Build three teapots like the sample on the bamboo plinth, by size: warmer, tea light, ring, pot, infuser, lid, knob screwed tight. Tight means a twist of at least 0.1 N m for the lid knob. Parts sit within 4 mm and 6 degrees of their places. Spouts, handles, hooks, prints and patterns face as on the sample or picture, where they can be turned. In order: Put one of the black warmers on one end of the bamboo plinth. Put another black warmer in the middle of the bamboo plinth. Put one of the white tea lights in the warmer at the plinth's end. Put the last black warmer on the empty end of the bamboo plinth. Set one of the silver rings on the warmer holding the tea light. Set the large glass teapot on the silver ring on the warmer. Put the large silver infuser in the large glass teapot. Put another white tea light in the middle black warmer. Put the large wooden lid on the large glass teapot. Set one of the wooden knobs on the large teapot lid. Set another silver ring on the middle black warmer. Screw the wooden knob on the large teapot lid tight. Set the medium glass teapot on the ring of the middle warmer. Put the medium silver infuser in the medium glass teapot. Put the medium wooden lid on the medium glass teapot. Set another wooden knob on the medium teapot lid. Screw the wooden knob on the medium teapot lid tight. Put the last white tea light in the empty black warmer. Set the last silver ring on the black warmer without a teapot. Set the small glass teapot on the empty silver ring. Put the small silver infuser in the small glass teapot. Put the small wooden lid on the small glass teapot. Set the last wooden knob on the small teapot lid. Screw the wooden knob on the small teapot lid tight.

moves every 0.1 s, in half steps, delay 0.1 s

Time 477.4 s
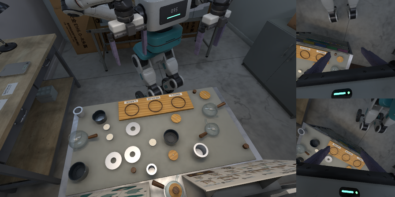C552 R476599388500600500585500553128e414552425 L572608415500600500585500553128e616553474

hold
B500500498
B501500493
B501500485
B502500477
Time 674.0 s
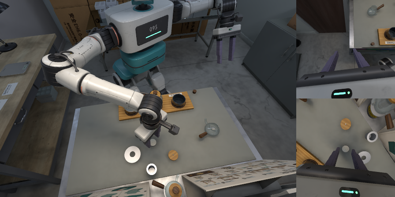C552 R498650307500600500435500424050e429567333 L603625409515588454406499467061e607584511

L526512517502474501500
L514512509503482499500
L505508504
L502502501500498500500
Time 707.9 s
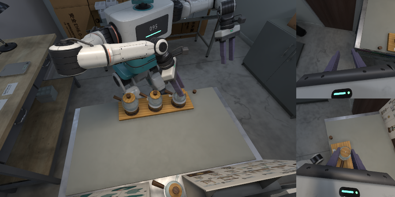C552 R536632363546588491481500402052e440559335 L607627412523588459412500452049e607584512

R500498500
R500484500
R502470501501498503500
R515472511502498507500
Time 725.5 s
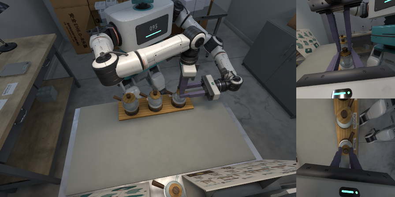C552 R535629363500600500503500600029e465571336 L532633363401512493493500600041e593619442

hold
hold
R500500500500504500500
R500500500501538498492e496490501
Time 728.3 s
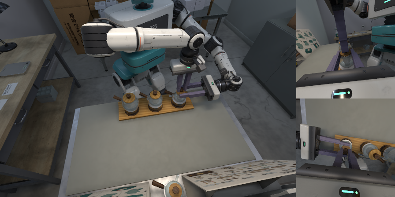C552 R535629363500600501400500504020e463547344 L532633363401512493493500600041e593620442

R498500499499608502500
R500500500499608502500
R500500500499606502500
R500500500500572500500
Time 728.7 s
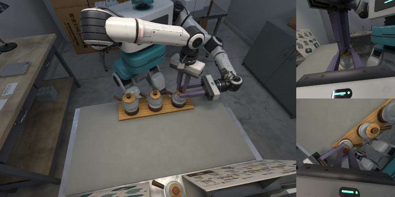C552 R535629363500600500427500569020e464543347 L532633363401512493493500600041e593620442

R498500499500528500500
hold
hold
R500500500499500502510
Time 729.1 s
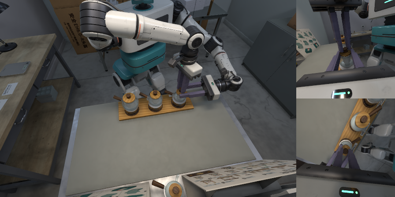C552 R535629363501600500453500588020e464540349 L532633363401512493493500600041e593620442

R500500500499500502509
hold
hold
hold
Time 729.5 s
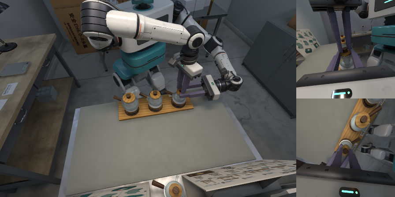C552 R535629363500600500453500588030e464540349 L532633363401512493493500600041e593620442

hold
R500500500500484500500
R500500500500442500500
R500500500502406501500
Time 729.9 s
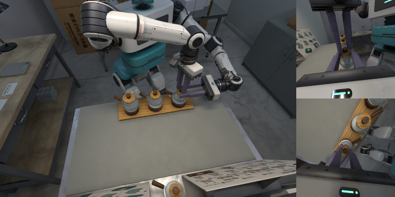C552 R535629363500600500444500583029e464541349 L532633363401512493493500600041e593620442

R500500500502392501500
R500500500500390500500
R500500500500390500500e498520487
R500500500500392500500
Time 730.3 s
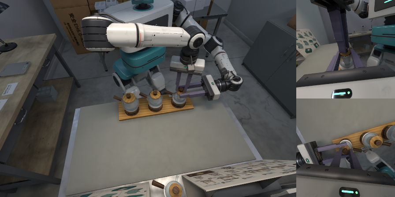C552 R535629363500600500401500517029e464547344 L532633363401512493493500600041e593620442

R502500501501392498500
R500502500500392500500
R500500500500392500500
R500500500500390500500
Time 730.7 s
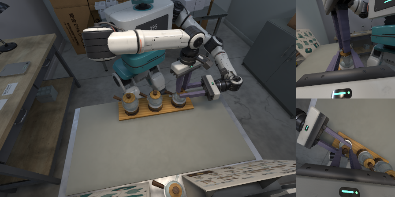C552 R535629363500600500420500439029e464552342 L532633363401512493493500600041e593619442

R500500500500390500500e501518492
R500500500500392500500
R500500500500392500500
R500502500500390500500
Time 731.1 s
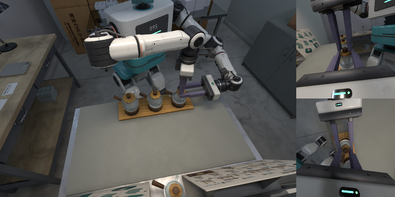C552 R535629363500600500490500400029e464556339 L532633363401512493493500600041e593619442

R500500500500390500500
R501500498500392500500e501512496
R500500500502392501500
R500500500500392500500
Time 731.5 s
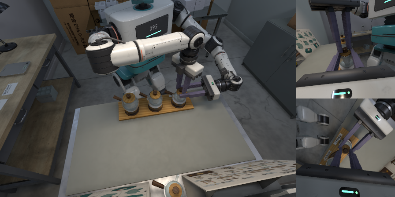C552 R535629363500600500566500425029e464561338 L532633363401512493493500600041e593619442

R500500500500390500500
R500500500500390500500
R500500500500392500500
R500500500499392502500e504508499
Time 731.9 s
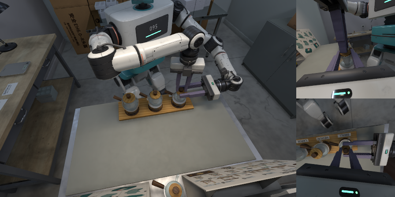C552 R535629363500600500600500498029e464565337 L532633363401512493493500600041e593619442

R500500500500390500500
R500500500500390500500
R500502500500392500500
R502500501500392500500
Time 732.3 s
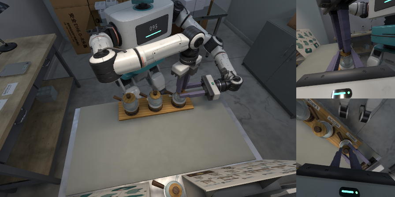C552 R535629363500600500569500572029e464568336 L532633363401512493493500600041e593619442

R500500500500390500500e503510499
R500500500500408500500
R500502500500450500500
hold
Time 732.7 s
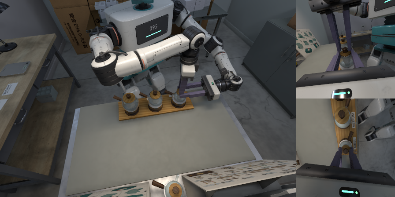C552 R535629363500600500504500600029e465571336 L532633363401512493493500600041e593619442

hold
R500500500498500499485
hold
hold
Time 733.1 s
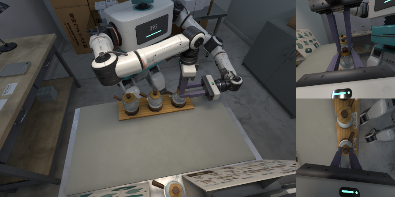C552 R535629363500600500502500600029e465571336 L532633363401512493493500600041e593619442

hold
hold
hold
R500500500502504501492
R500500500500538500500
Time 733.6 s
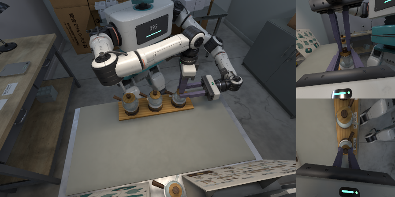C552 R535629363500600500503500600020e465571336 L532633363401512493493500600041e593619442

R500500500500580500500
R500500500500602500500e497482503
R500500500500608500500
R501500498500610500500
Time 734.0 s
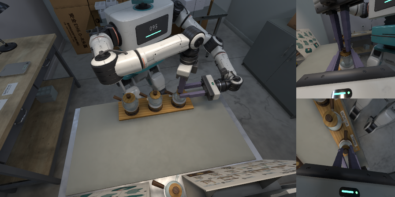C552 R535629363500600500550500587020e465569336 L532633363401512493493500600041e593619442

R501500498500610500500
R501500498500610500500
R498500499500608500500
R498500499498608499500e495482503
